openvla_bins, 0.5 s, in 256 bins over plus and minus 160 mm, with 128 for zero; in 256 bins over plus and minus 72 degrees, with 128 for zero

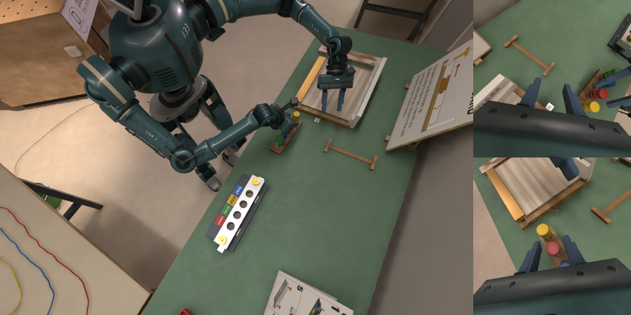R 221 -151 864, 63 -6 77, 56 73 -40, 44. L 360 -187 813, 7 90 43, -99 0 15, 44. Base. Camera 1663, -13 -42 -90

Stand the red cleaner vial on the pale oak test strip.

130 134 139 128 128 128 102 128 128 128 128 128 128 102 128 128 128
